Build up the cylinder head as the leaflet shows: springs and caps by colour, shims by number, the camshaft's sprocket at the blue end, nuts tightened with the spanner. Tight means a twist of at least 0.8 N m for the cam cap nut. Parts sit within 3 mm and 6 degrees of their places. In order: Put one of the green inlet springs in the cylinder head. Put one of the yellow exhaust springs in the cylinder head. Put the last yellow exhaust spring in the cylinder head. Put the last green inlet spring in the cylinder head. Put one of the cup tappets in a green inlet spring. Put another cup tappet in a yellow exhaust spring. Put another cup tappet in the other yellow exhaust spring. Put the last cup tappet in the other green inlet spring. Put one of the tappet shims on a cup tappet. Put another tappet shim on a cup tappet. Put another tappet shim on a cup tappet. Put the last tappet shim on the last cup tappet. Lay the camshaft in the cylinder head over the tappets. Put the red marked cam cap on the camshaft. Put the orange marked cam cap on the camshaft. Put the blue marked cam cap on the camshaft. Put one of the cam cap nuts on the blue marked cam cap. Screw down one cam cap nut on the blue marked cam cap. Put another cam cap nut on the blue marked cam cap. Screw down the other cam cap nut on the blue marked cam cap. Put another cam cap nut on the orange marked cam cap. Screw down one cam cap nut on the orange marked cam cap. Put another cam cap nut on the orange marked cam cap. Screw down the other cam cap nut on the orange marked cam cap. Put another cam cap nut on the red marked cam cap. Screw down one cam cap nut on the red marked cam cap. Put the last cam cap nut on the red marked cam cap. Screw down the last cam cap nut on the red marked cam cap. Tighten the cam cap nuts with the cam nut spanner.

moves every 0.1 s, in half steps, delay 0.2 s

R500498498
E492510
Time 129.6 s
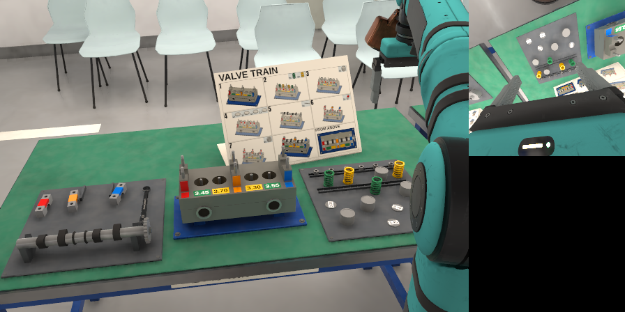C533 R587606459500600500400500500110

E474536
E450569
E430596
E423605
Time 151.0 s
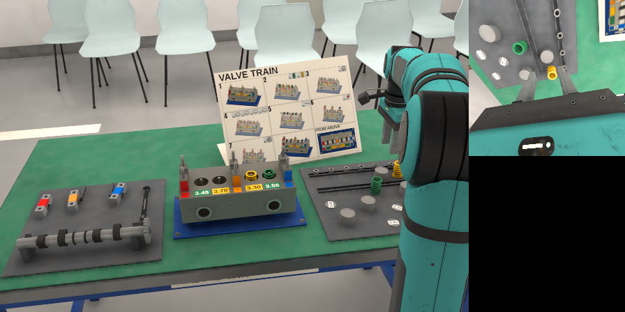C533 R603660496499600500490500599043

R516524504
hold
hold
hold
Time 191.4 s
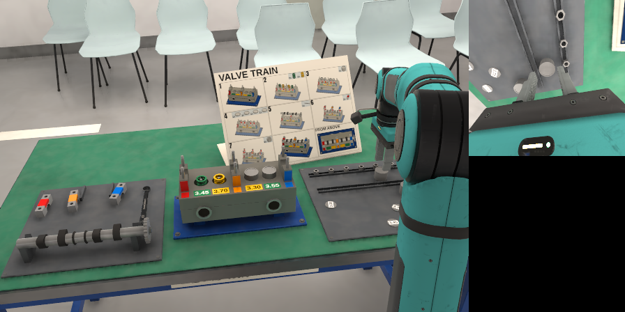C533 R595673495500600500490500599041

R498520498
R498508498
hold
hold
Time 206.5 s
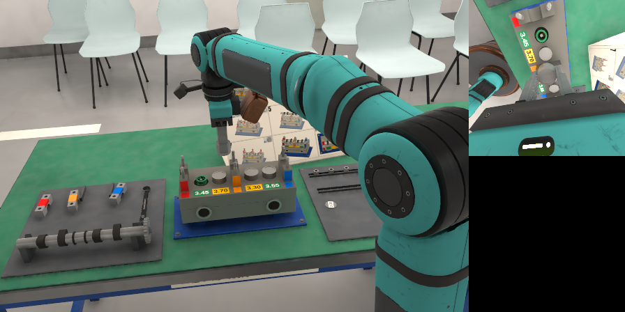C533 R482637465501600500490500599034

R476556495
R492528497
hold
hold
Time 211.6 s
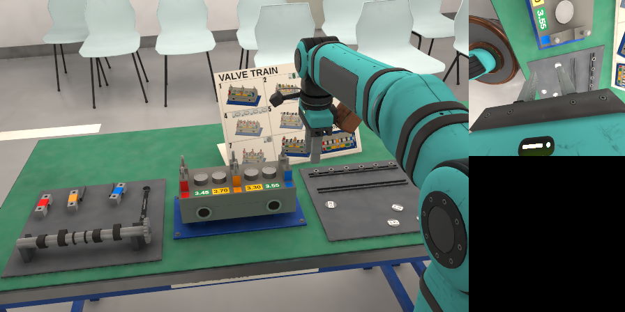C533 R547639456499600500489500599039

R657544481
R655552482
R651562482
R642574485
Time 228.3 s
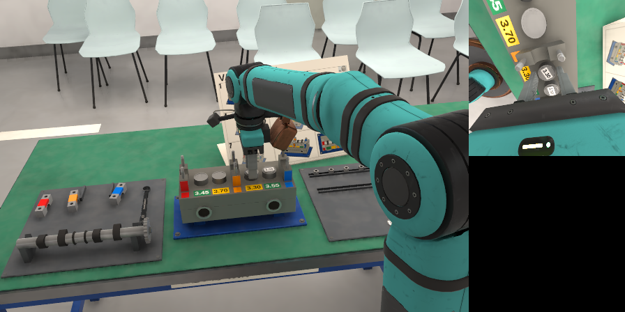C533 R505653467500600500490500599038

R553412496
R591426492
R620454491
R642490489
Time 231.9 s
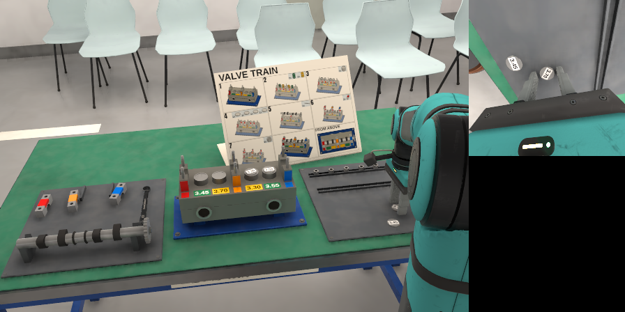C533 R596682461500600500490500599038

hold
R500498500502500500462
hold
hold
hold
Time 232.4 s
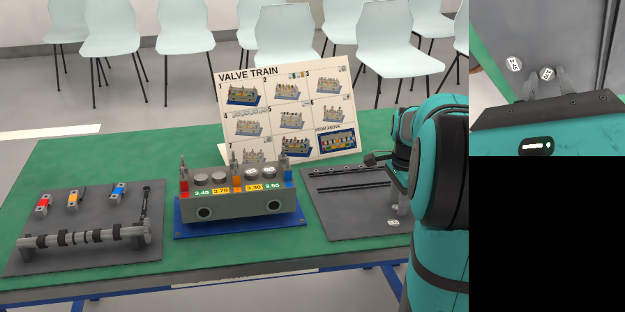C533 R596682461500600500490500599028

R498498498
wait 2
R496474498
R492450499
R476416499
R456396499
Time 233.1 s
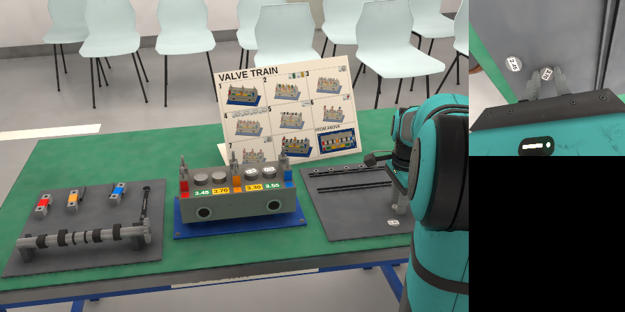C533 R596680461500600500490500599028

R428386500
R403390502
R383404504
R371416504
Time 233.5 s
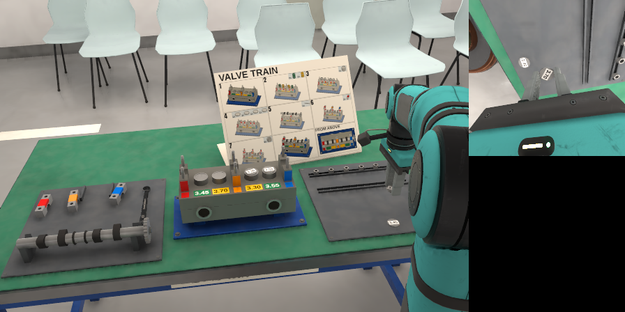C533 R587662461500600501490499599028

R363428504
R359436503
R357442503
R353450503
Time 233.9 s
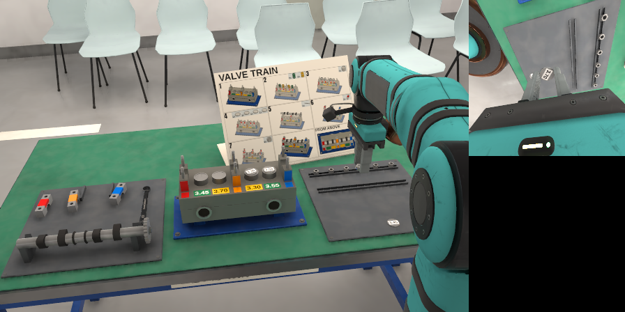C533 R564648462501600501490499599028

R351456502
R351460504
R351466504
R349472504
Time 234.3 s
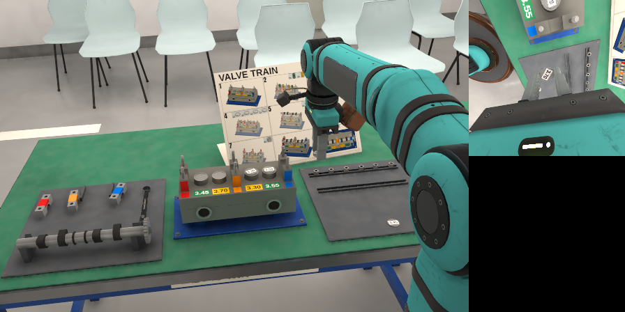C533 R538639463501600501490499599028

R347482504
R347494504
R353514503
R365536504
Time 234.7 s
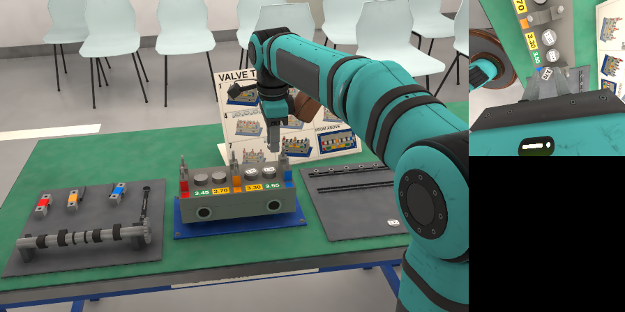C533 R511634464501600501490499599028

R395558503
R425574502
R460570500
R482554500
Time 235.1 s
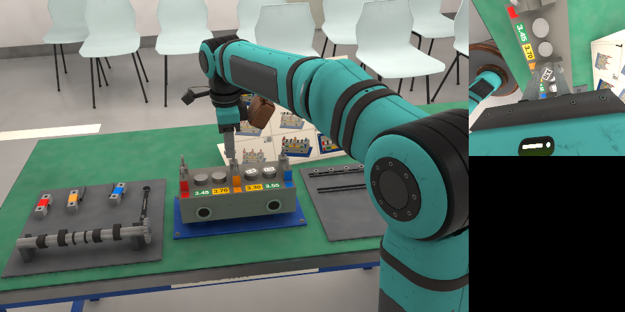C533 R488641465501600501489500599028

R494528497
hold
R500502498
hold
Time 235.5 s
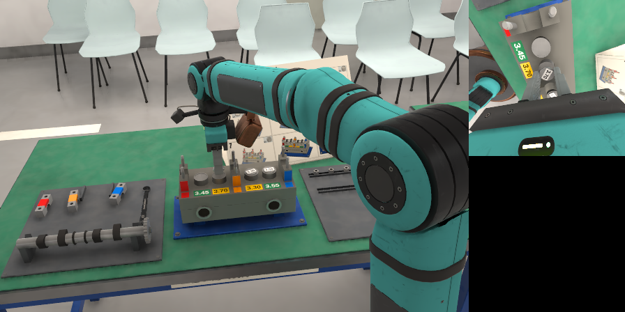C533 R484650465500600500490500599028

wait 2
R502496498
R504496498
R506494499
hold
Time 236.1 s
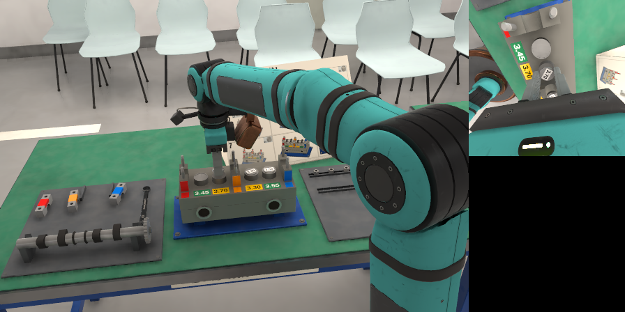C533 R484651465500600500490500599028

hold
hold
R500508496
R500516496
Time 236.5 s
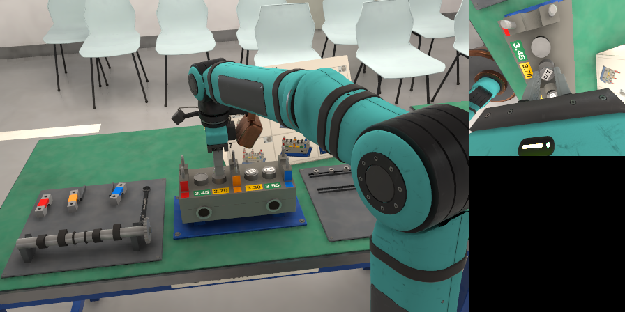C533 R485650465500600500490500599028

R500518496
R500514498
hold
hold
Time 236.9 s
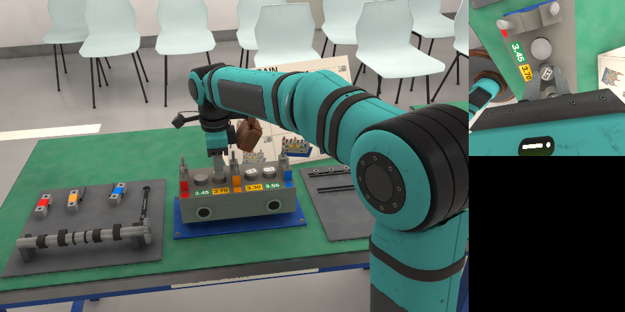C533 R485653465500600500490500599028

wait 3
R502500498
hold
hold
R502500498500500500510
hold
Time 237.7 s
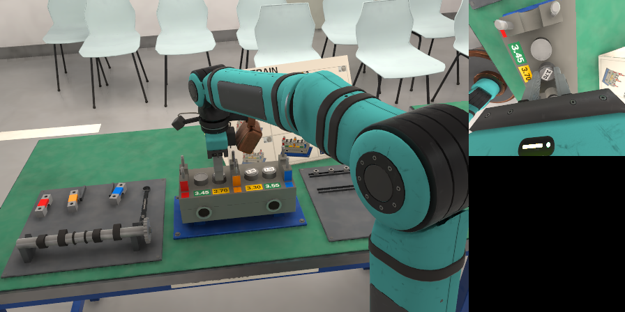C533 R485654465500600500490500599028

hold
hold
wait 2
R502476498
R506452499
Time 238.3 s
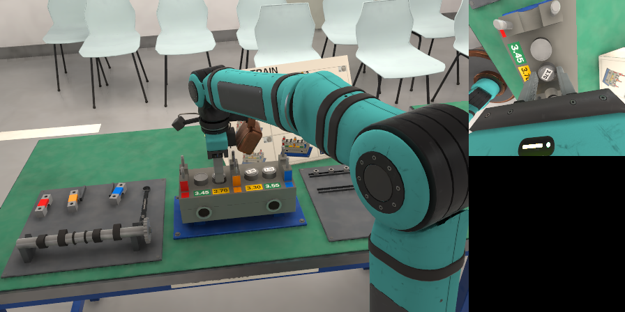C533 R485654465500600500490500599038

R519420496
R535404492
R566404487
R592420482
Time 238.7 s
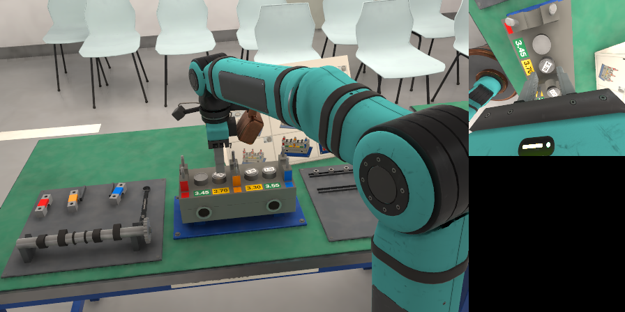C533 R487643464500600500489500599038

R621450479
R638476475
R646500473
R648516474
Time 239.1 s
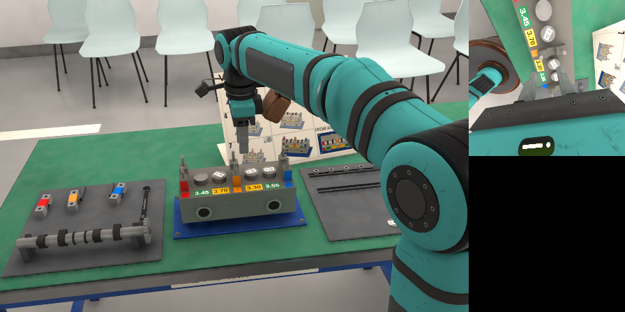C533 R506632461500600500489500599038

R646528473
R646538473
R644546473
R641550475
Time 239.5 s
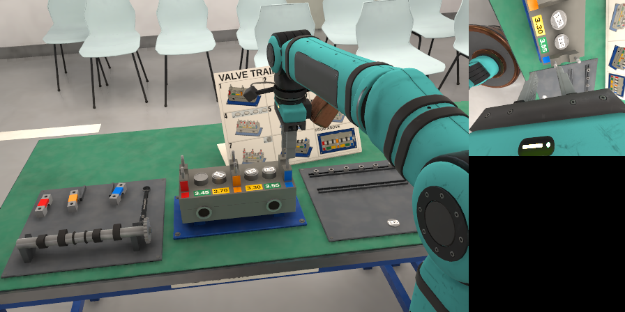C533 R532636457499600500489500599038

R639556475
R638558475
R636564474
R631572476
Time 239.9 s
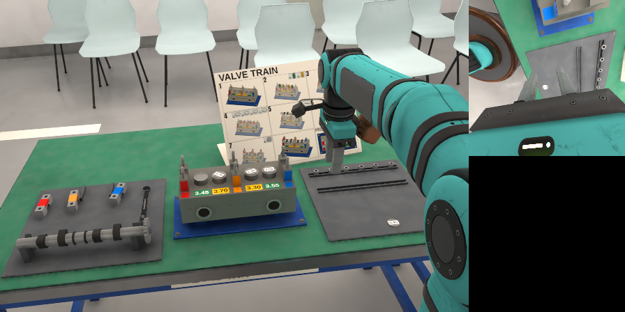C533 R557646452499600500489500599038

R625582477
R615592480
R594596484
R570594487
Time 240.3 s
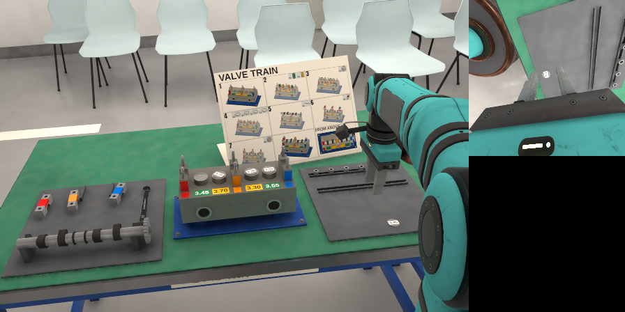C533 R580660448499600500489500599038

R541576490
R521556494
R506528497
R502510498
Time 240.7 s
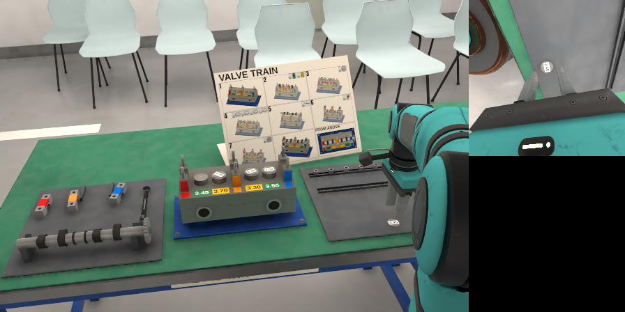C533 R589675447499600500490500599038

R500500498
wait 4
R498498498
hold
hold
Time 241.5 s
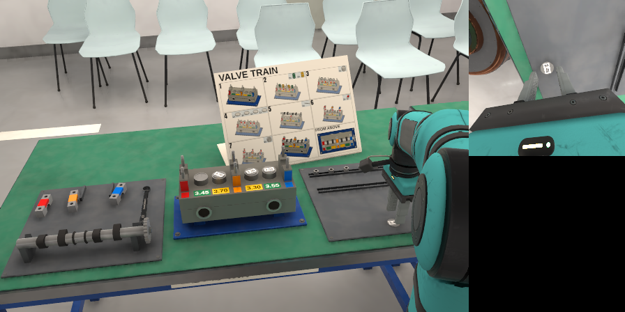C533 R590676447500600500490500599038

R498498500
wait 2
R500512498
R500526500
R500532500
R498526500
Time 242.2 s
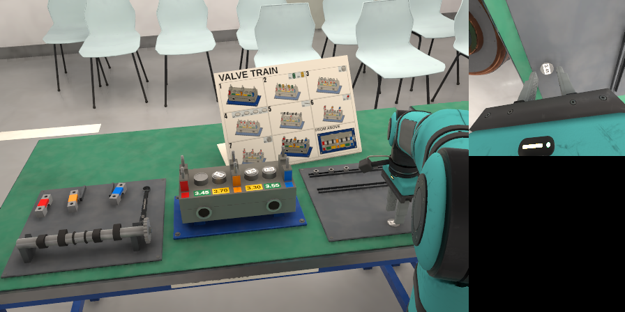C533 R589678447500600500490500599038

R498514498
hold
hold
hold
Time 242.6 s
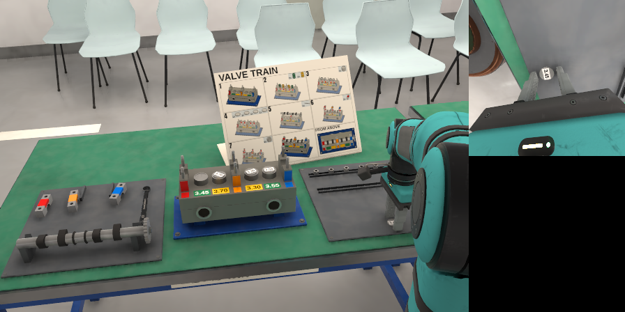C533 R589682447500600500490500599038

R500498498500502500462
hold
hold
hold
hold
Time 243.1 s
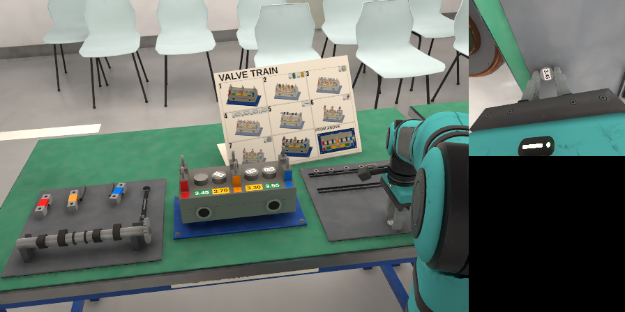C533 R589682447500600500490500600028

hold
R496474500
R492448499
R480412502
R463390504
R435380508
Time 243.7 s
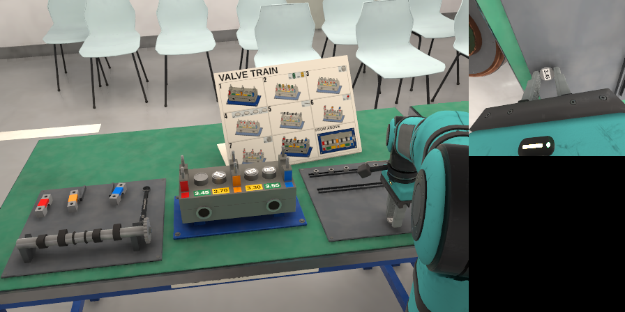C533 R589677447500600500490500600028

R410384511
R386398513
R372414516
R362432519
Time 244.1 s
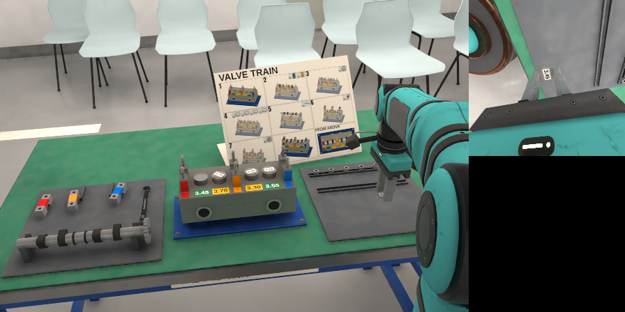C533 R577656449501600500490500600028

R355442520
R351454520
R349462520
R347468519
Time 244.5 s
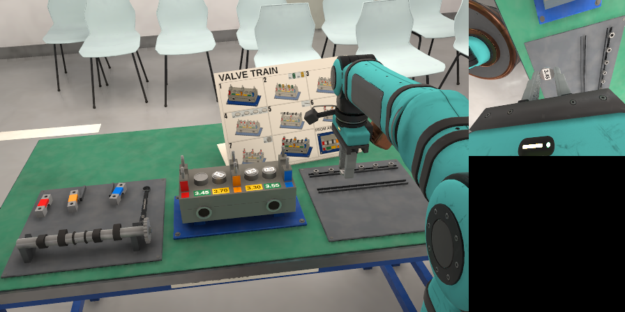C533 R552644452501600500490500600028

R347472521
R345478521
R345484521
R343490521
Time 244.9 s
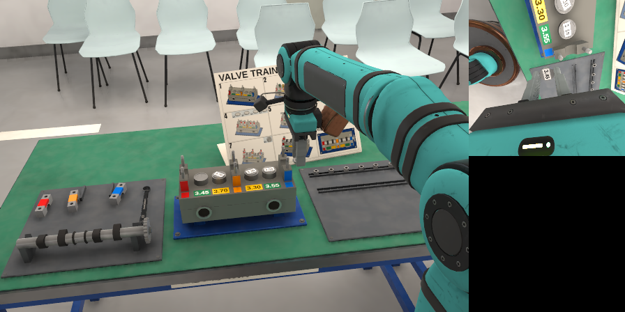C533 R525638456501600500490500600028

R345496521
R345510519
R351524520
R372546516
